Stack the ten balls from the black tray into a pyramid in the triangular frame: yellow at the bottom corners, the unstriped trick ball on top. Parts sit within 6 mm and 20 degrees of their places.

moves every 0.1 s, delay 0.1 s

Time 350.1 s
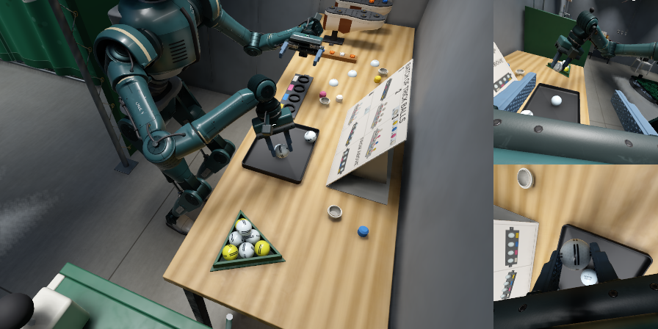C548 R523665408531593483405530488041e442639388 L541635492461507408408496539110e508666580

R475500450495501501500
R475500450495500502500
R476500450495500502500
R476500449494501501500
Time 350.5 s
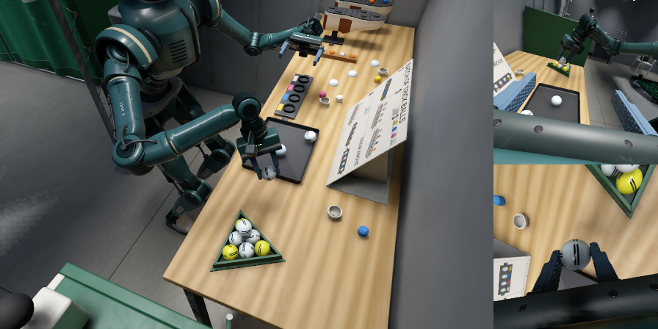C548 R512665386529592476405527486041e426636382 L541635492461507408408496539110e508666580

R475501449494501501500
R475502450495500501500
R476504451496500500500
R477507452496500500500
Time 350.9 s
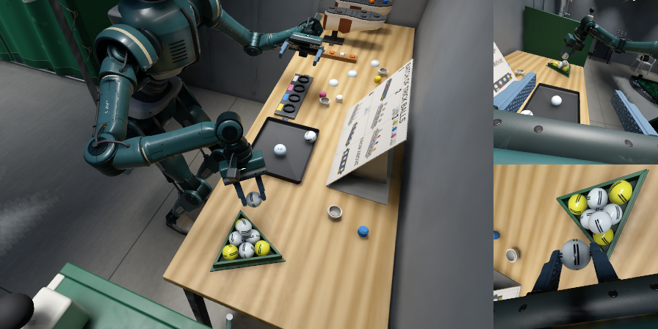C548 R500666364527591468404523484041e412632378 L541635492461507408408496539110e508666580

R481512460
R486516471
R492511485
R497504495
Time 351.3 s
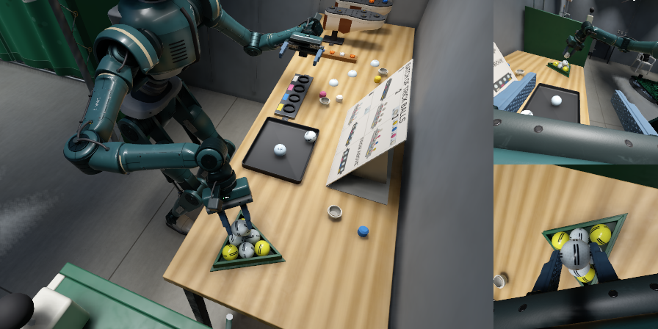C548 R492671347527590465404523483041e403629378 L541635492461507408408496539110e508666580

hold
hold
R501510500
R501519500
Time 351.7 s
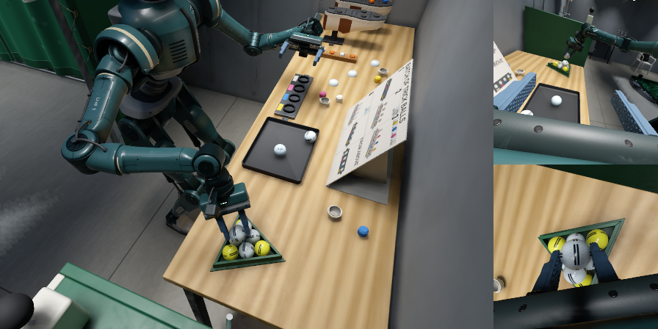C548 R491672346527590465404523483041e402629378 L541635492461507408408496539110e508666580

R501522500
R500518501
R500513501
R500510500
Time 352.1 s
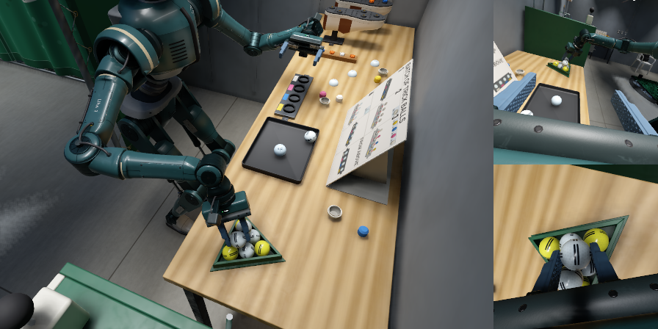C548 R491681346527590465404523483041e402631379 L541635492461507408408496539110e508666580

R500505500
hold
hold
R500502500500500501514
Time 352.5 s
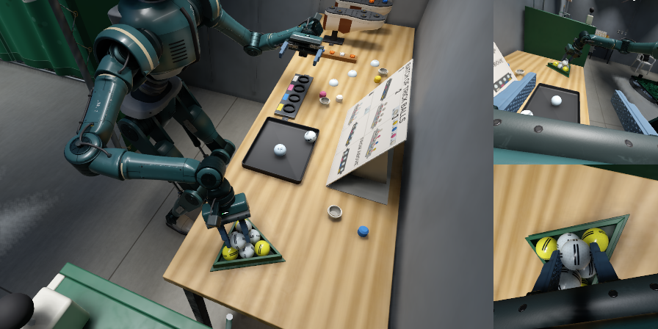C548 R491682346528589465404523483041e402632379 L541635492461507408408496539110e508666580

R500502500500500501510
hold
hold
R500497501
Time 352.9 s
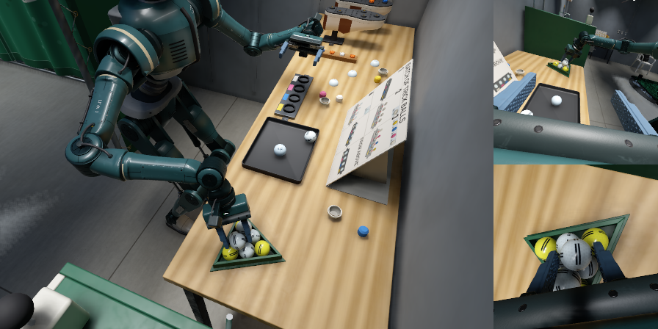C548 R491683346527590465404522483051e403632379 L541635492461507408408496539110e508666580

R497487506
R495476513
R501472527500498500500
R509475539500495500500
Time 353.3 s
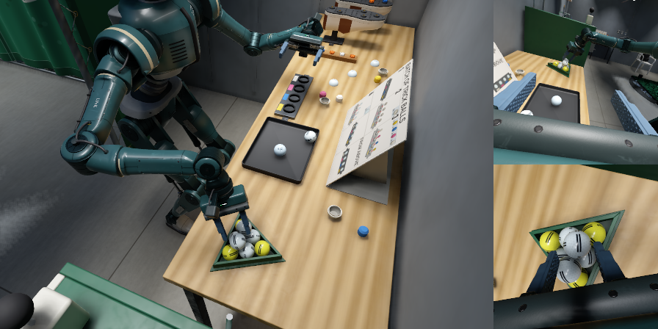C548 R490676350527590465404522483051e401630378 L541635492461507408408496539110e508666580

R517483546500490501500
R522490548500487502500
R525496548500485502500
R526498548500484502500e528508503
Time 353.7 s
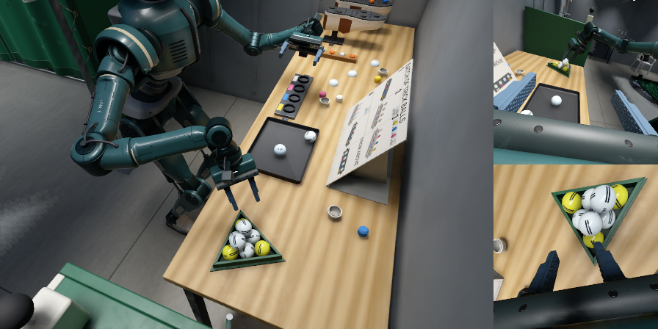C548 R498669370531590469407521468051e406632378 L541635492461507408408496539110e508666580

R526499548500484502500
R527499548500484502500
R527500548500484501500
R527500548500484501500
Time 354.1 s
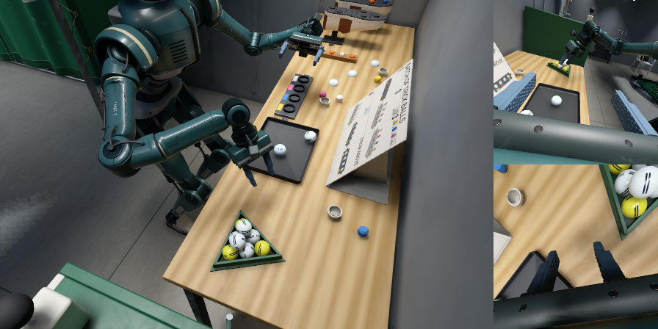C548 R511669391535591477417518446051e420636380 L541635492461507408408496539110e508666580

R526500547500485502500
R526500547500485502500
R527500547500484501500
R526500547500484501500
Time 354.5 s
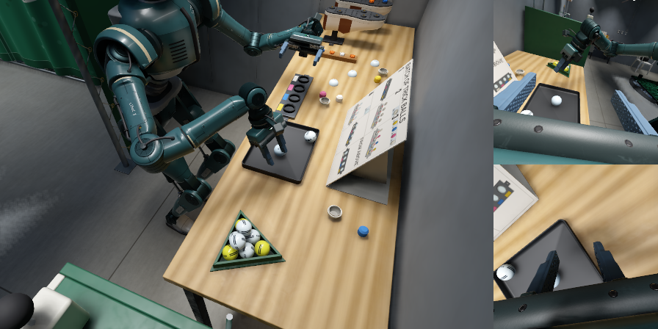C548 R523669411537592485432515429051e436639386 L541635492461507408408496539110e508666580

R527500548500484501500
R526500547500485501500
R527501548499484502500
R527502547499484502500
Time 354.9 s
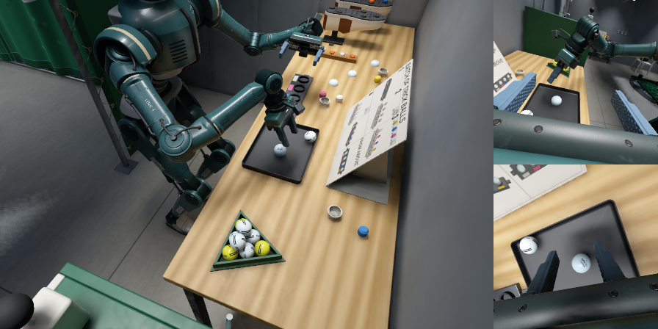C548 R535669432537593493450514414051e452640395 L541635492461507408408496539110e508666580

R528506546500487501500
R527510542501490500500
R524516532500493500500
R519520521
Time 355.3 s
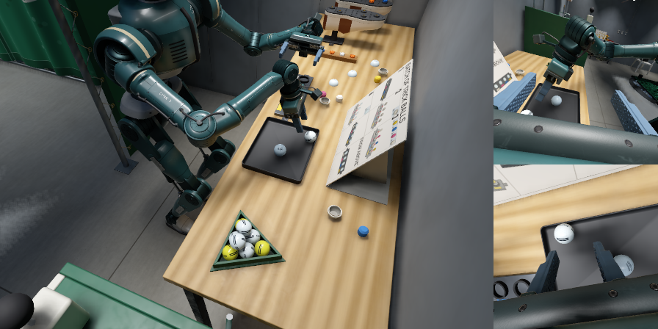C548 R547673451536593500467513406051e466639409 L541635492461507408408496539110e508666580

R511514510
hold
hold
hold
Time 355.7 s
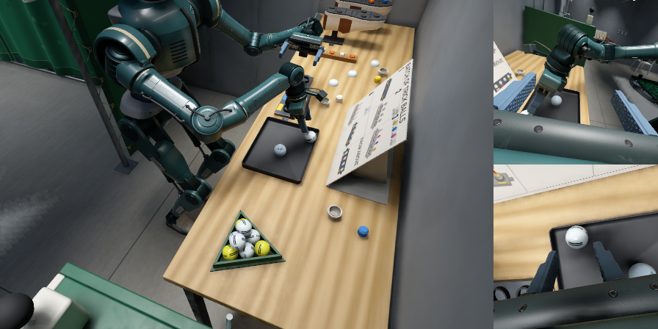C548 R551677455536593500468512406051e470640415 L541635492461507408408496539110e508666580

R504510499
R508521499
R510527499
R510527499
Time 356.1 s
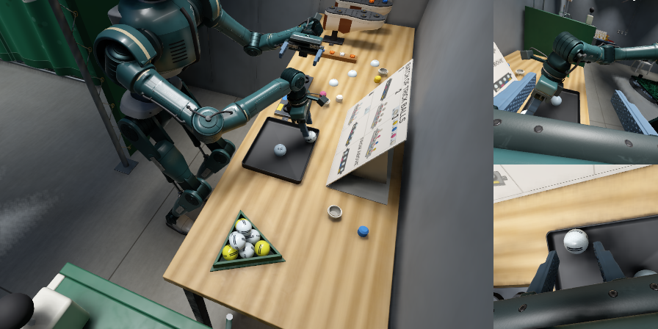C548 R554683454536593500468512406051e470642416 L541635492461507408408496539110e508666580

R508522500
R506515500
R503507500
R501503500
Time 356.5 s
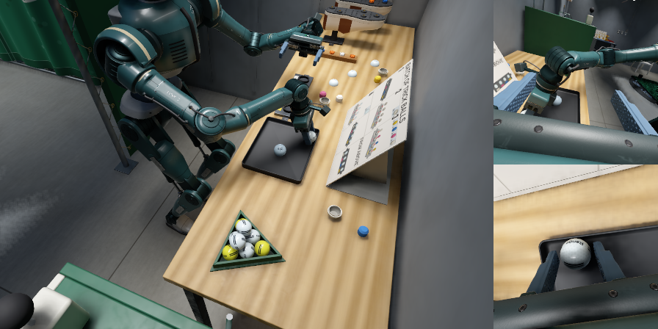C548 R557692454536593500468512406051e471645419 L541635492461507408408496539110e508666580

hold
R500500500500500500486
hold
hold
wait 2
